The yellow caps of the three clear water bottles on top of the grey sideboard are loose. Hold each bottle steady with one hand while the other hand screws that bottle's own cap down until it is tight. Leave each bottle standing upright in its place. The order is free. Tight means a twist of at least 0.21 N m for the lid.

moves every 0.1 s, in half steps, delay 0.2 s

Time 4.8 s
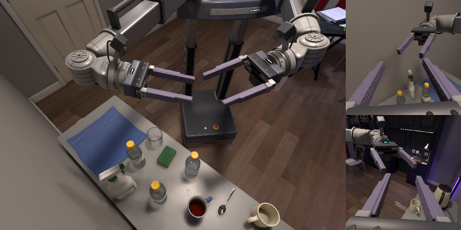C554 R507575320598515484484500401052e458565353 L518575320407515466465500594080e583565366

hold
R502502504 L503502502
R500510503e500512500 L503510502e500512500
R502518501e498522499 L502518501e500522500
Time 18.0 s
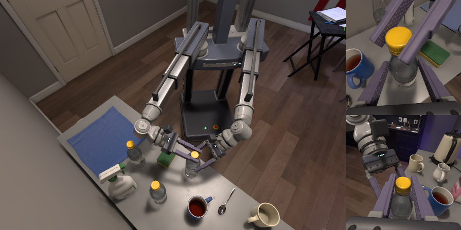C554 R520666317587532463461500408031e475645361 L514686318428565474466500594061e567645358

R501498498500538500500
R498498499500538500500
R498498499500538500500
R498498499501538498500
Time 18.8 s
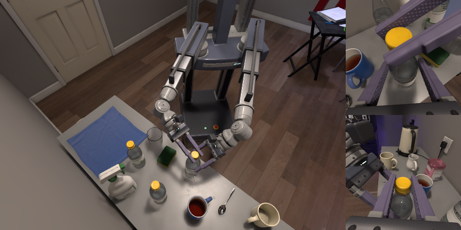C554 R518666315558532425421500439031e491645385 L514686318428565474466500594061e567645358

R499498502501538498500
R498498503501538498500
R498498503501538498500
R498498503500530500500
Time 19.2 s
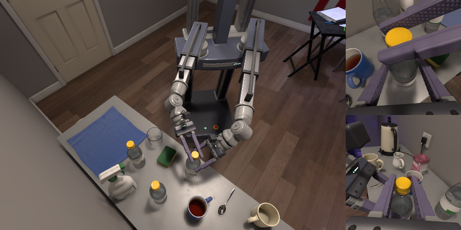C554 R517666314535532412407499462031e503645393 L514686318428565474466500594061e567645358

R502496504498516499500
hold
R502498504
hold
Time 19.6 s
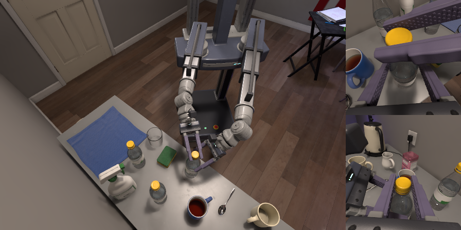C554 R517666314517532407402499482031e511645397 L514686318428564474466500594061e567645358

R502498504500500497515
hold
hold
hold
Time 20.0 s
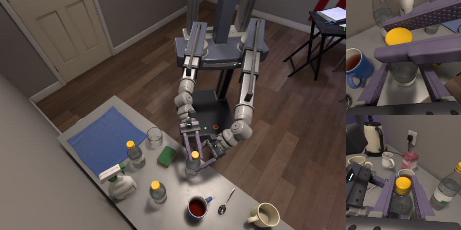C554 R516666314517532407402499482031e511645397 L514686318428565474466500594061e567645358

hold
R503498502
R503500500500498500500
R504500501500486500500
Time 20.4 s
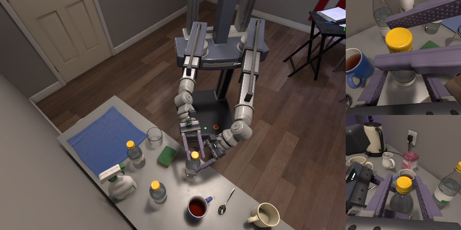C554 R517666314517532407402500482046e511645397 L514686318429565474465500594061e567645358

R504498501500472500500
R506498502500464500500
R506498502500460500500
R508496503500460500500
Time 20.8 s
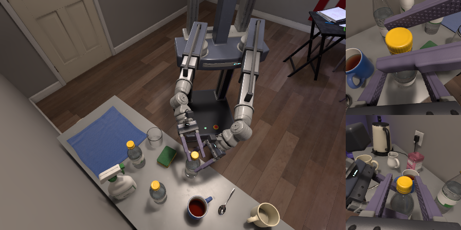C554 R517666314529533410405500469046e507645396 L514686318429565474465500594061e567645358

R505496504498460499500
R506498505500462500500
R505498504500462500500
R506498505500462500500
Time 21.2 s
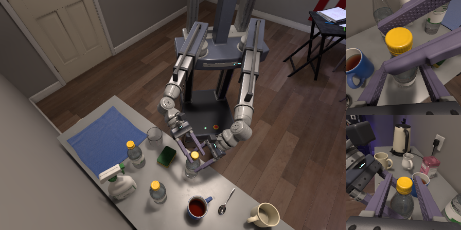C554 R518666315553532421417500444046e495645389 L514686318429565474465500594061e567645358

R506498505500462500500
R506498505500462500500
R503498505500462500500
R503498505500460500500
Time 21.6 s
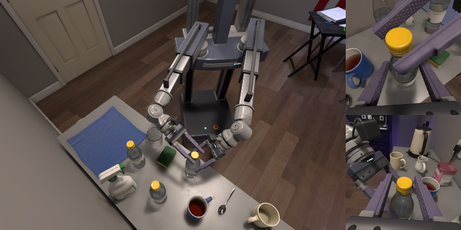C554 R519666316572532438435500424046e485645379 L514686318429565474465500594061e567645358

R505498507500462500500
R505496507500462500500
R505496507500462500500
R503498505500462500500
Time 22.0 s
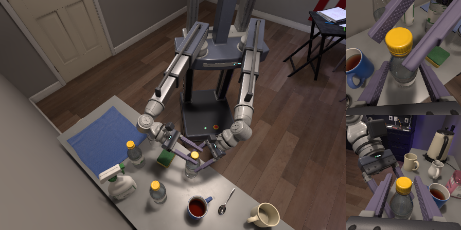C554 R520666317586532460458500409046e477645367 L514686318429565474465500594061e567645358

R502498507500464500500
R502498504500476500500
hold
hold
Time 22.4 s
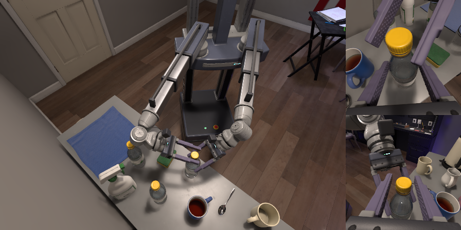C554 R520666318593532483482500402046e472645353 L514686318428565474465500594061e567645358

R500496503500500500482
hold
hold
hold
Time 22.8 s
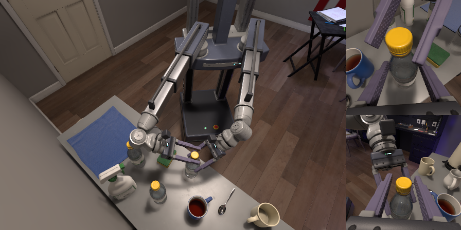C554 R520666318593532485484500401046e472645351 L514686318428565474465500594061e567645358

hold
hold
R503498502500500500495
hold
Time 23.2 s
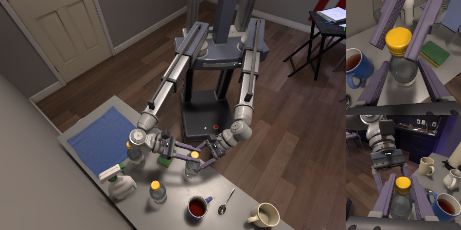C554 R520666318593532485484500401031e471645350 L514686318428565474465500594061e567645358

R503498502500502500500
R503498500500514500500
R501498498500528500500
R502498497500538500500
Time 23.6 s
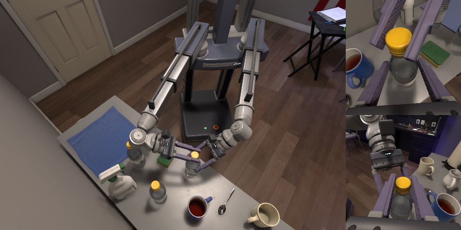C554 R520666318593532483482500402030e471645351 L514686318428565474465500594061e567645358

R502498497500538500500
R501498498500538500500
R500498497500538500500
R500498497500540500500
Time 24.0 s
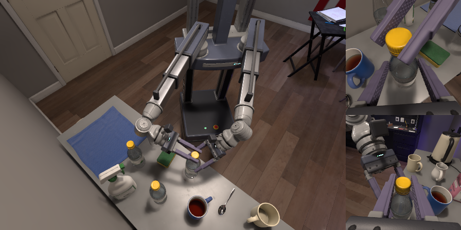C554 R520666316586532460458500409030e475645363 L514686318428565474466500594061e567645358

R500498497501540498500
R498498499501538498500
R498498499501538498500
R497498500501538498500
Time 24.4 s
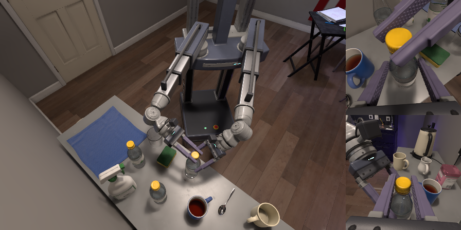C554 R519666315572532438435499424030e483645376 L514686318428565474466500594061e567645358

R499498502501538498500
R499498502501538498500
R497498500501540498500
R497498500501538498500
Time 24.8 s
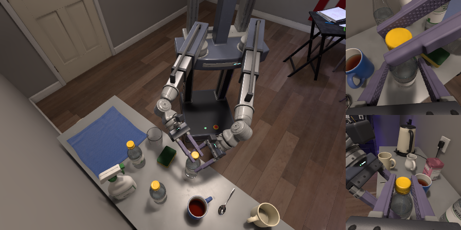C554 R518666314553532421417500444030e492645386 L514686318428565474466500594061e567645358

R498498503500538500500
R498498503500538500500
R498498503501536498500
R498498503500524497500
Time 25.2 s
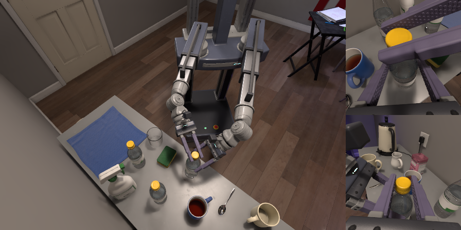C554 R517666314529532410405499469030e504645394 L514686318428565474466500594061e567645358

R502496504
hold
hold
R502498504500500500515
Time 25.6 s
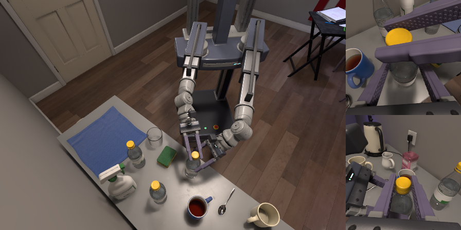C554 R516666314517532407402499482030e511645397 L514686318428565474465500594061e567645358

hold
hold
hold
hold
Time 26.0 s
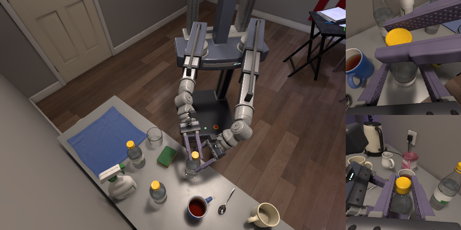C554 R516666314517532407402499482030e511645397 L514686318428565474465500594061e567645358

R503498502
hold
hold
R502498501500492500500
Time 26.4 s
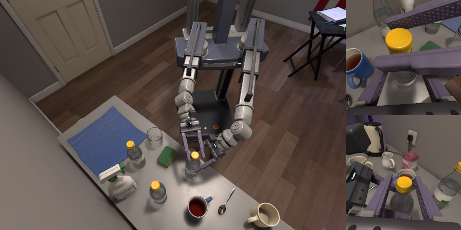C554 R517666314517532407402499482045e512645397 L514686318429565474465500594061e567645358

R504498501501478498500
R504498501501466498500
R506498502500462500500
R506496502500460500500
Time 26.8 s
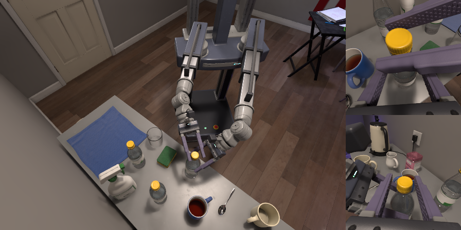C554 R517666314526533409404500473045e509645396 L514686318429565474465500594061e567645358

R508496503500460500500
R505496504500462500500
R506498505500462500500
R506498505500462500500
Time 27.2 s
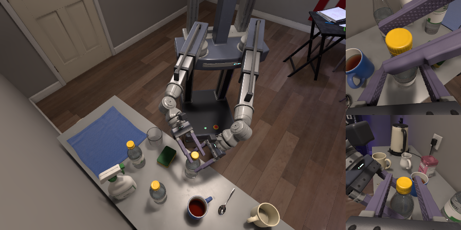C554 R518666315547533418413500450045e497645390 L514686318429565474465500594061e567645358

R505498504500462500500
R506496505500462500500
R506498505500460500500
R503498505500462500500
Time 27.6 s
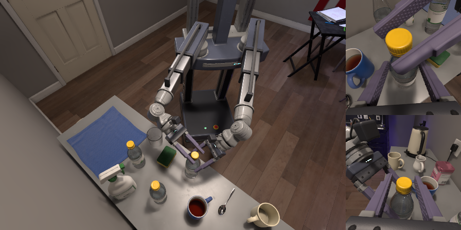C554 R519666315567532434430500429045e486645380 L514686318429565474465500594061e567645358

R503498505500462500500
R505498507500462500500
R505496507500462500500
R502496507500462500500
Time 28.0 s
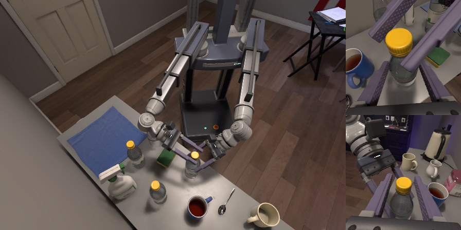C554 R520666316584532457455500411045e478645368 L514686318429565473465500594061e567645358

R502498507500460500500
R503498505500468500500
hold
hold
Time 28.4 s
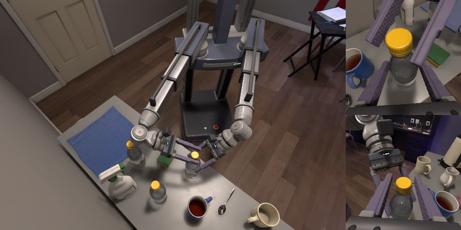C554 R520666318593532481480500402045e472645354 L514686318429565474465500594061e567645358

hold
R502498501500500500482
hold
hold
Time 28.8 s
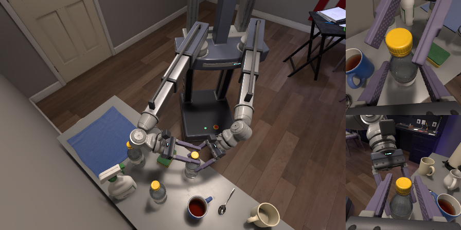C554 R520666318593532485484500401045e472645351 L514686318429565474465500594061e567645358

hold
hold
R500496503500500500495
R502496501500508500500
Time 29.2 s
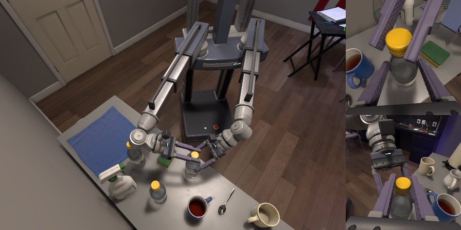C554 R520666318593532485484500401031e472645350 L514686318429565473465500594061e567645358

R501496498500522500500
R500496497500534500500
R500496497500538500500
R500498497500538500500
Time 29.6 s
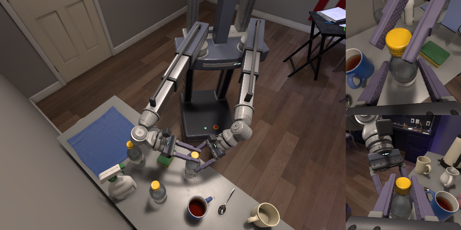C554 R520666317592532479477500403030e472645354 L514686318428565474465500594061e567645358

R500498497500538500500
R498498499500538500500
R498498499500538500500
R498498499500538500500
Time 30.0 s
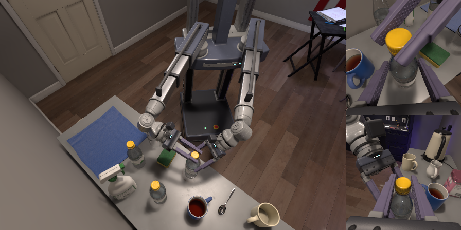C554 R520666316581532452449500414030e478645368 L514686318428565474466500594061e567645358

R498498499501538498500
R498496499501538498500
R497496500501538498500
R497498500500540500500
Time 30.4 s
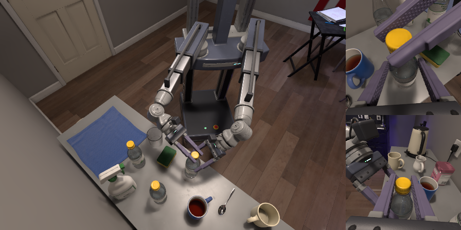C554 R519666315565532432428500431030e486645380 L514686318428565474466500594061e567645358

R497498500500540500500 L500498500500498500500
R497498500500538500500
R496498502501540498500
R496498502501540498500
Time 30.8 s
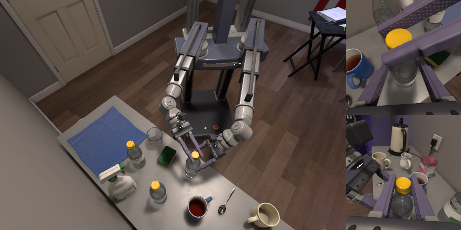C554 R518666314545533417412499452030e497645390 L514686318428565474466500594061e567645358

R496498502500540500500
R496496502498532499500
R499496502
hold
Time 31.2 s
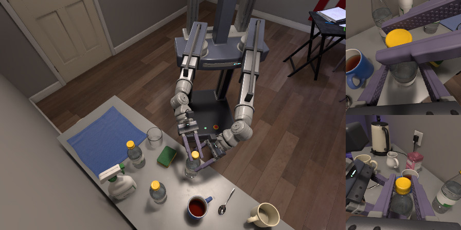C554 R517666314525533409404499474031e508645396 L514686318428565475467500594061e567645358

hold
R502496504500504500504
hold
hold
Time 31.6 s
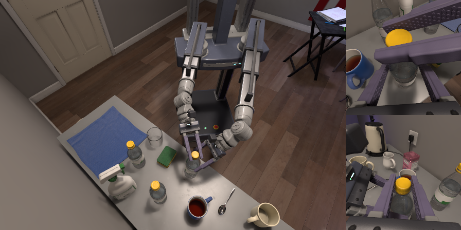C554 R517666314518532407402500480031e511645397 L514686318428565474467500594061e567645358

R500498503500502497515 L501498498500496500519
hold
hold
hold
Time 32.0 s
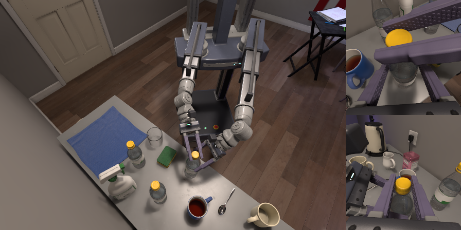C554 R517666314518532407402500481031e511645397 L514686318428565474467501594061e567645358

R502498501
hold
R503496500 L503496502500498503500
R506486487493498499500 L511486506498494509500
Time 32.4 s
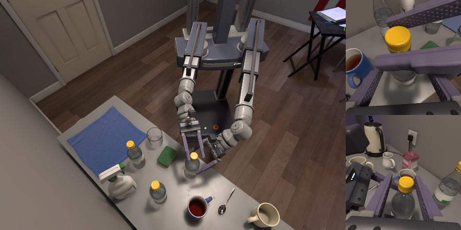C554 R517666314517532407402500482046e511645397 L514686318429565473465500594080e567645358

R505472471488494499500 L520472510494488513500
R490466461486492499500 L530458521490480520500
R469464458484494498500 L531446535487476526500
R441470456487498497500 L521440557486476527500
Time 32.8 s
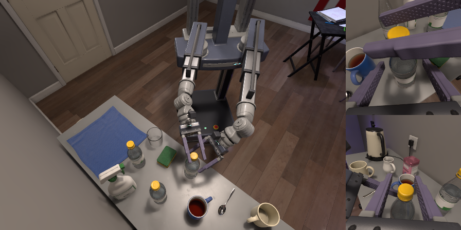C554 R517664311519528406402500480046e511646395 L516684318427561469461500592080e570646362

R419476454490500497534 L505438575483480528473
R408480455491502498500 L474436584483486528500
R405484458493504499500 L452438584483490525500
R407486460496506499500 L438436581483492525500
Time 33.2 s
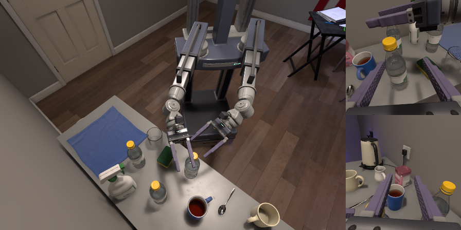C554 R504658301522519404403500478046e500645386 L519671331423540450446500584080e576645383

R411488461496506499500 L440438580484494523500
R426492467 L450446567487498520500
R443494475 L461456553489498514500
R467494487500502500500 L478472531493498509500
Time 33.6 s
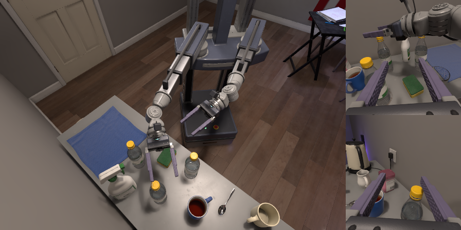C554 R487656293519515403402500481074e485646377 L508661346421524443441500581063e569646404

hold
R502496501500502500500
hold
hold
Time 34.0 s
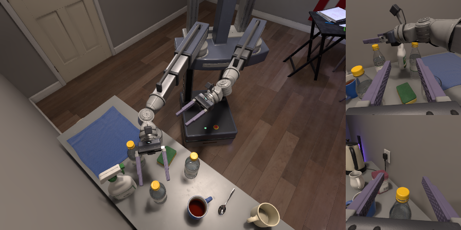C554 R479655290518515403402500482080e478646373 L503655353421515441440500580053e565646412

hold
hold
L501496498
hold
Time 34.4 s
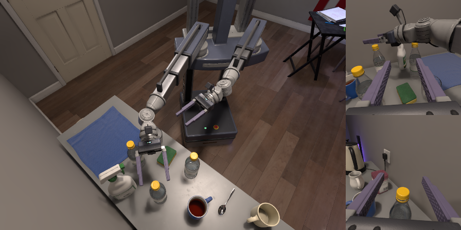C554 R479655290518515403402500482080e478646374 L503655353421515441440500580053e565646412

hold
hold
R503518492509500502500
R506538487520502503500 L502498501
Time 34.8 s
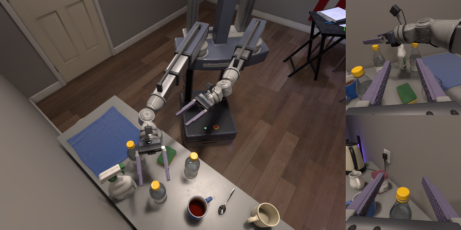C554 R479655290518515403402500482080e478646374 L503655353421515441440500580053e565646411

R506556482526502505500
R505564484531502506500
R504568485533500506500
R503568490535500504500
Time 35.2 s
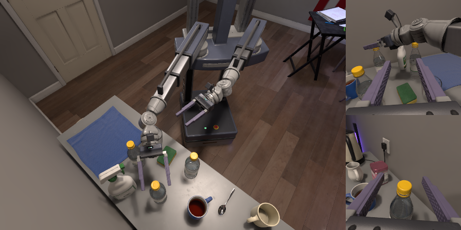C554 R480662287517526405401500483080e479646370 L503655353421515441440500580053e565646411

R500566497536500506500
R498562503533500506500
R498550509528500507500
R500538513522500505500
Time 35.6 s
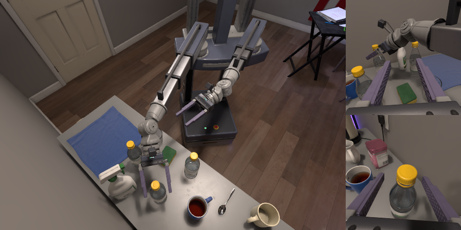C554 R480678285515551415401500483080e480646362 L503655353421515441440500580053e565646411

R500526516518498504500
R500518513513498503500
R499508507
hold
